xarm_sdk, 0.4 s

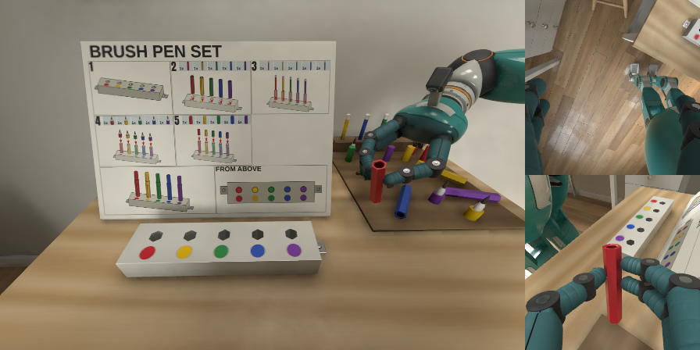R 324 -288 112, -19 87 -45, 98 21 -2, 13, tips 0 -14 146, 12 16 146, -12 16 146. L 314 358 418, 0 -1 -100, 1 -100 1, 126, tips 0 75 145, 12 -74 147, -12 -74 147. Base. Head -24 37. Camera 188 -36 277, 73 -33 -60, -41 -91 0
right.set_servo_cartesian([323.7, -288.3, 112.5, -177.4, -63.0, 99.6])
right.set_gripper_position(90)
right.move_thumb(0.0, -14.5, 145.6)
right.move_index(11.5, 16.3, 146.1)
right.move_middle(-11.5, 15.8, 146.4)
left.set_servo_cartesian([313.5, 357.6, 418.3, 179.6, -0.1, 0.3])
left.set_gripper_position(850)
left.move_thumb(0.0, 75.1, 145.5)
left.move_index(11.5, -74.1, 146.5)
left.move_middle(-11.5, -74.1, 146.5)
base.move(0.0, 0.0, 0.0)
head.move(-24.0, 36.6)

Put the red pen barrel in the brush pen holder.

right.set_servo_cartesian([339.3, -221.8, 122.0, -176.1, -79.6, 73.0])
right.set_gripper_position(4)
right.move_thumb(0.0, -10.2, 144.1)
right.move_index(11.5, 13.2, 145.2)
right.move_middle(-11.5, 12.1, 145.8)
left.set_servo_cartesian([313.6, 357.5, 418.2, 179.7, -0.1, 0.3])
base.move(-0.1, -0.2, 0.0)
